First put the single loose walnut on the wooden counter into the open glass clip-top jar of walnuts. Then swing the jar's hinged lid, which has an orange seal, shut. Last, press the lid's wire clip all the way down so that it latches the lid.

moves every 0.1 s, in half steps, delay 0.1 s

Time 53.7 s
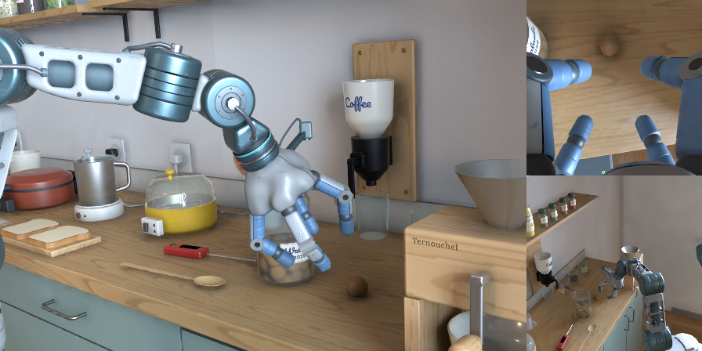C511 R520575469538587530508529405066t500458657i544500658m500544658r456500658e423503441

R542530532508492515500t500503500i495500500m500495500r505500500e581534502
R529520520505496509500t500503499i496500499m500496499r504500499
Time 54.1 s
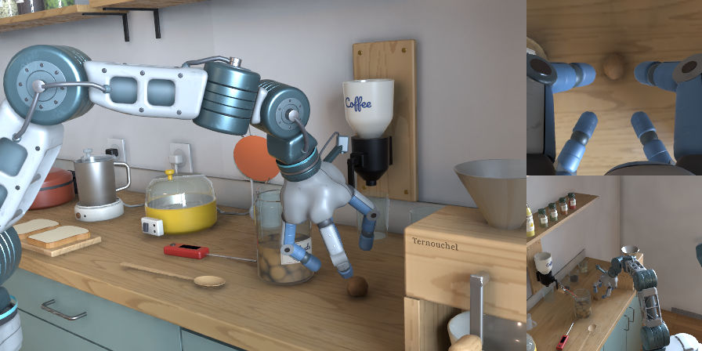C511 R525578473532589534509532406056t500463656i538500657m500538657r462500657e436508441

Rt500507499i489500497m500489497r511500497
Rt500496502i505500502m500505502r495500502
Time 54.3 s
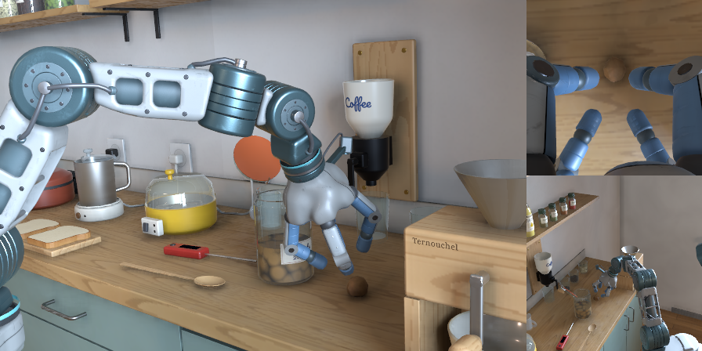C511 R525579473532589534509533406048t500466656i533500656m500533656r467500656e436508441

hold
R501502501t500497501i505500502m500505502r495500502
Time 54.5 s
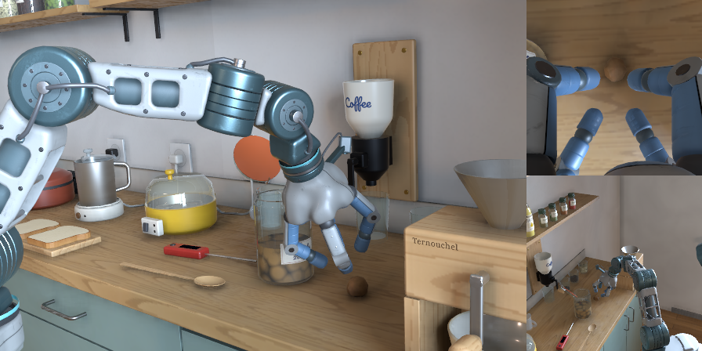C511 R525579473532588534509533406052t500464657i535500657m500535657r465500657e436508441

R504508504i501500501m500501501r499500501
R507516507
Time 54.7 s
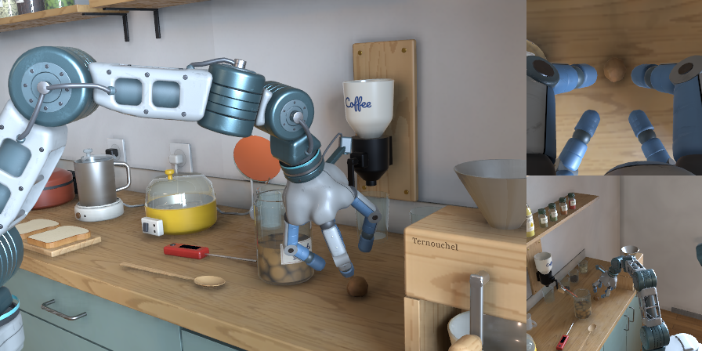C511 R526579474532588534509533406054t500463657i537500657m500537657r463500657e437508441

R512530513t500504499i494500499m500494499r506500499
R515540516t500501500i499500500m500499500r501500500
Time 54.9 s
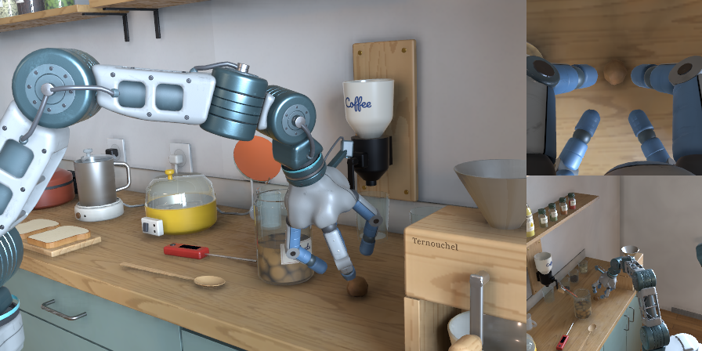C511 R527582475532588534509533406052t500464657i536500657m500536657r464500657e438510442

R516542518t500505499i492500498m500492498r508500498
R518540516t500499500i499500500m500499500r501500500
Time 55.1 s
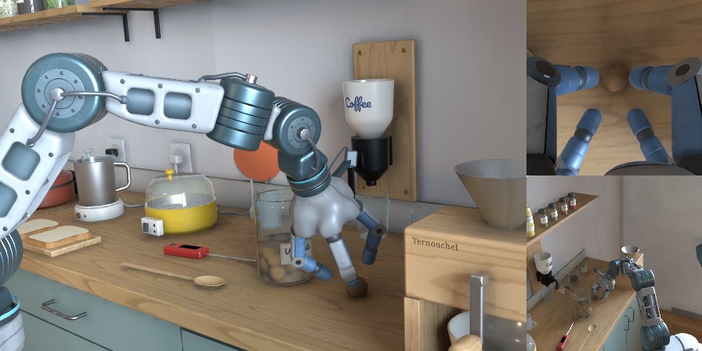C511 R528587477532589534509533406048t500466657i533500657m500533657r467500657e440511443

R514534512t500500501i501500501m500501501r499500501
R509526510i503500501m500503501r497500501
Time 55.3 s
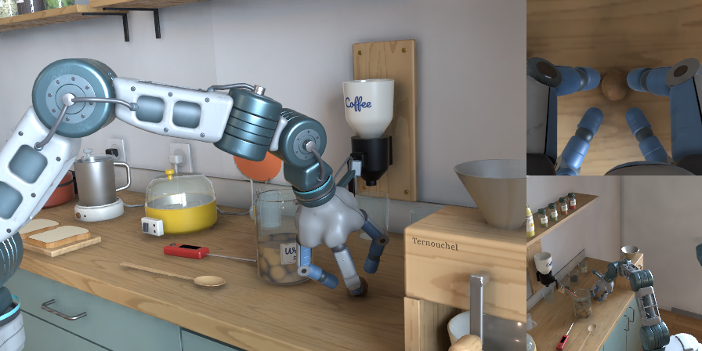C511 R530591478532589534509533406047t500466657i532500657m500532657r468500657e443513444

R505518509
R505512506t500505500i495500500m500495500r505500500
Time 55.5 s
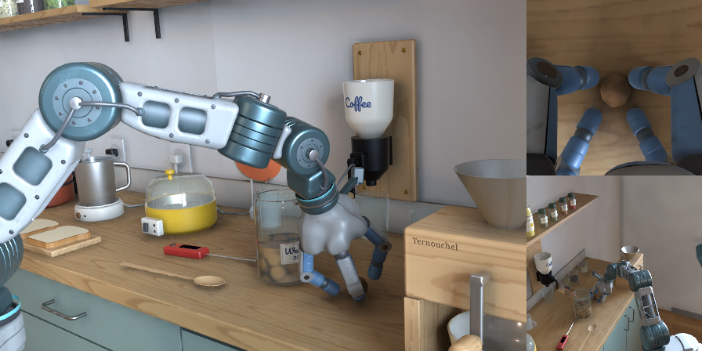C511 R531593479532588534509533406049t500466658i534500657m500534657r466500657e444514444

R504508502t500506500i495500500m500495500r505500500
R501508501t500506500i495500500
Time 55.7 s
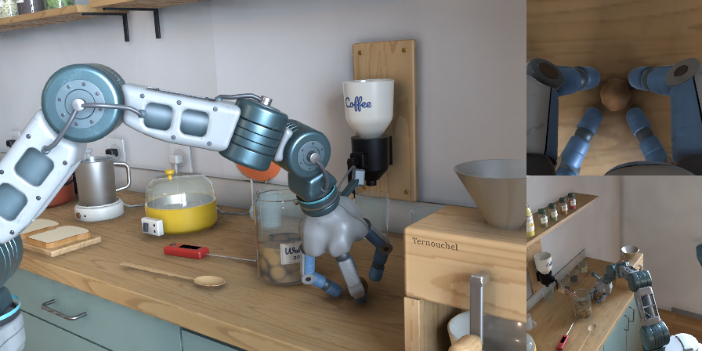C511 R531593479532588534509533406041t500470658i531500657m500530657r470500657e444514444

R501508501t500506500i495500500m500496500r504500500
Rt500506500i495500500m500496501r504500501
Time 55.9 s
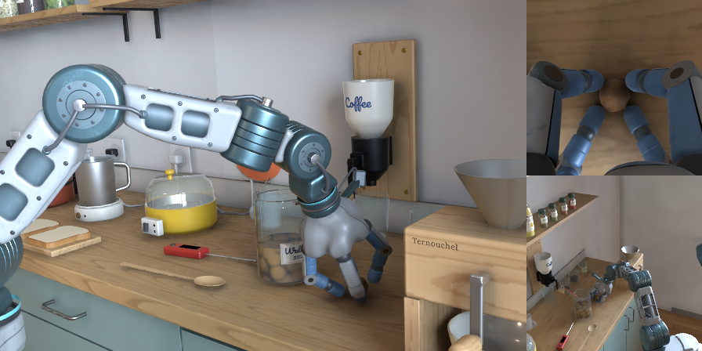C511 R531593479532588534509533406035t500473658i528500657m500527657r473500657e444514444

R500506503t500506500i495500500m500497501r503500501
Rt500506500i495500500m500497501r503500501
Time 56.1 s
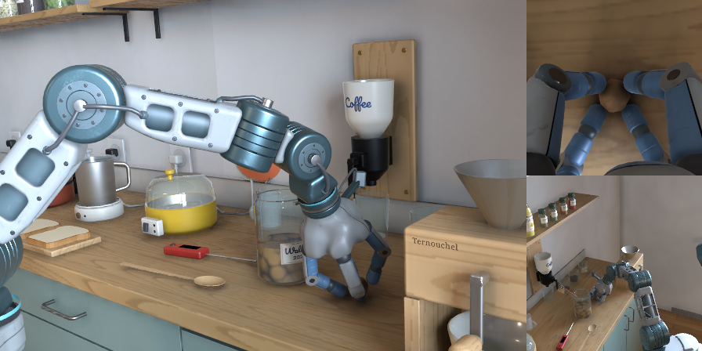C511 R531594479532588534509533406029t500477658i525500658m500525657r476500657e444514444

R500506503t500501499i495500500m500501500r499500500
Rt500504498i495500498m500495498r505500498
Rt500509495i488500494m500488494r512500494
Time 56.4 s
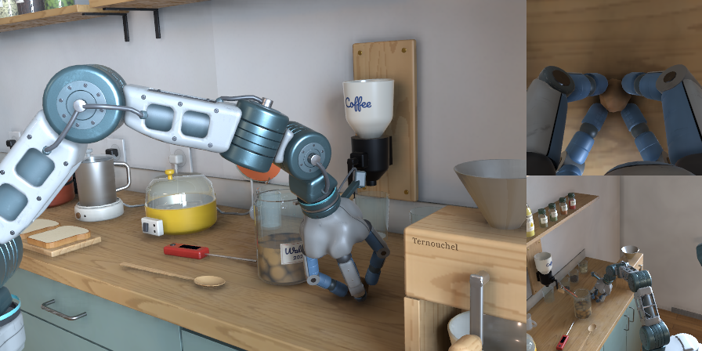C511 R531594479532588534509533406028t500477658i524500658m500524657r476500657e444514444

R500500503t500513494i482500491m500482492r518500492
R499490501
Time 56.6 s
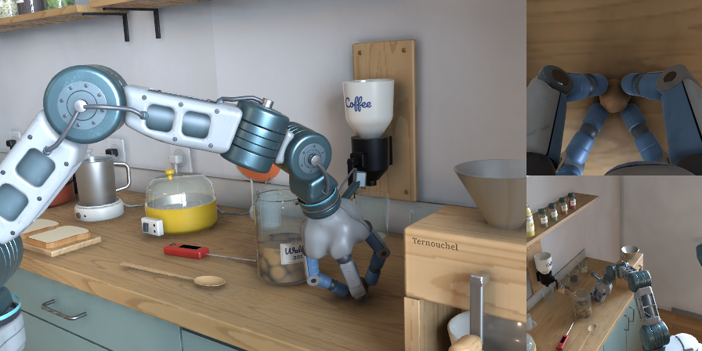C511 R531594480532588534509533406026t500478657i523500657m500523656r477500656e444514445

R500468500496498496500
R499446499492496491500t500508496i488500494m500489495r511500495
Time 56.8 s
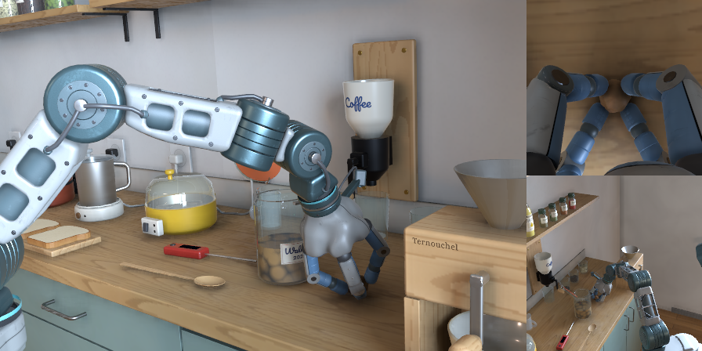C511 R532591479533588533510532406026t500478657i523500657m500523657r478500657e443513445

R496428504485492487500
R493416507478488485500
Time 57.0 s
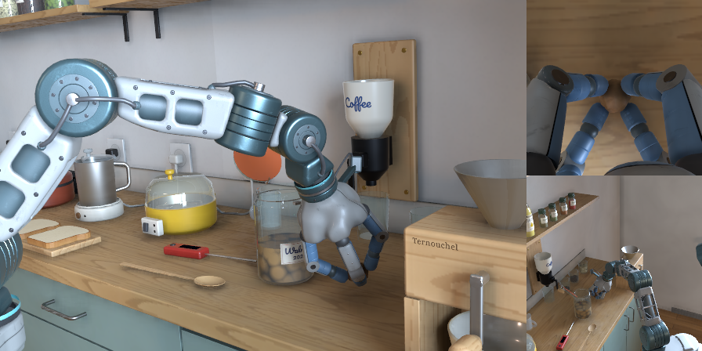C511 R531584480536588530514527405026t500478657i523500657m500523657r477500657e440511446

R487408512475486485500t500509497i487500494m500487495r512500495
R481406520474484486500
